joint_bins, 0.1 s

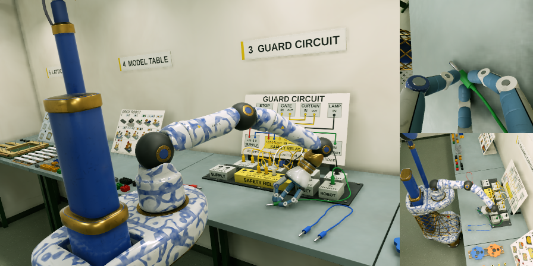R joints 14 79 -34 55 39 100 -3, 466 -176 755, -50 47 -73, 52 -50 -69, 14, tips 0 -19 146, 12 4 146, -13 4 146. Torso joints 500. Base. Camera -554 -710 1322, 74 63 -24, 63 -77 -12

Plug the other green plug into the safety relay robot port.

127 125 128 132 127 126 126 0 128 128 128 128 128 128 128 128 128 128 128 128 128
